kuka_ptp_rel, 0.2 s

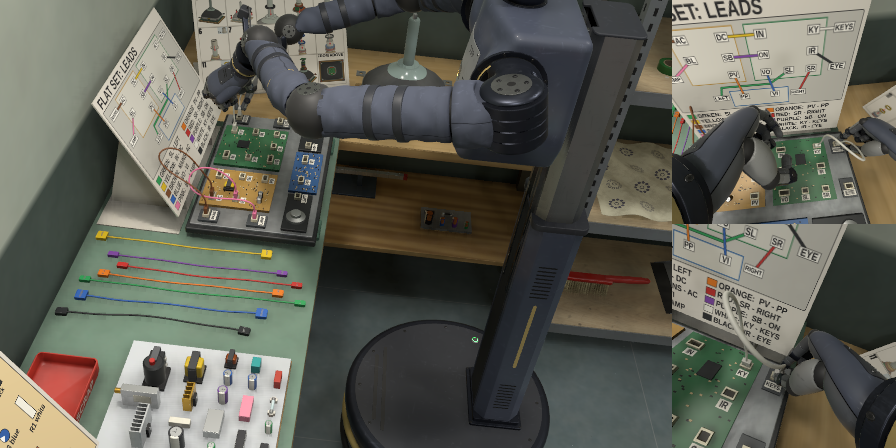R joints 43 57 -61 72 91 -30 6, 604 -369 838, 2 38 -93, 100 -1 2, 0, tips 15 37 125, 16 55 126, 6 45 63, -10 42 56, -22 42 51. L joints 76 -9 -90 59 -123 59 -80, 592 -214 956, -15 -52 -84, -94 -21 29, 17, tips 17 -24 107, 17 -69 108, 6 -44 74, -10 -41 66, -22 -39 60. Torso joints 756. Base. Camera 308 1279 1899, 1 -76 -65, -99 -8 7

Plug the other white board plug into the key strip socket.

R: PTP_REL {A1 -0.29, A2 -0.42, A3 0.25, A4 -0.82, A5 0.90, A6 0.11, A7 -1.23}
L: PTP_REL {A1 0.02, A2 0.10, A3 0.00, A4 0.19, A5 -0.04, A6 0.03, A7 0.09}
L: GRIP(17.5)
